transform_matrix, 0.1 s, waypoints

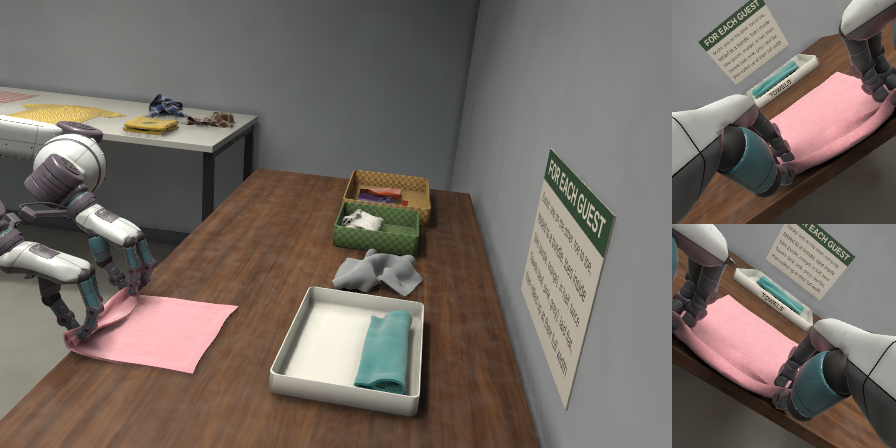R 700 -20 837, 26 -1 -97, 97 5 26, 1, tips 23 47 153, 29 69 154, 6 67 154. L 706 158 835, 25 -1 -97, -96 9 -25, 0, tips 22 -48 152, 30 -69 155, 6 -67 154. Base. Camera 1219 -923 1402, -10 94 -33, 99 14 9
right matrix: -0.041 0.965 0.259 0.700 0.999 0.045 -0.010 -0.020 -0.021 0.258 -0.966 0.837; gripper: 0.001; thumb: 0.023 0.047 0.153; index: 0.029 0.069 0.154; middle: 0.006 0.067 0.154
left matrix: -0.093 -0.962 0.255 0.706 -0.996 0.094 -0.010 0.158 -0.014 -0.255 -0.967 0.835; gripper: 0.000; thumb: 0.022 -0.048 0.152; index: 0.030 -0.069 0.155; middle: 0.006 -0.067 0.154
base: 0.000 0.000 0.000

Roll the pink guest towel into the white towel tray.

right matrix: -0.042 0.979 0.202 0.704 0.999 0.045 -0.007 -0.019 -0.016 0.201 -0.979 0.841; gripper: 0.000; thumb: 0.023 0.057 0.149; index: 0.030 0.061 0.151; middle: 0.006 0.065 0.153
left matrix: -0.094 -0.976 0.198 0.710 -0.996 0.094 -0.007 0.159 -0.011 -0.198 -0.980 0.839; thumb: 0.022 -0.057 0.149; index: 0.029 -0.061 0.152; middle: 0.006 -0.064 0.152
base: 0.001 0.000 0.000
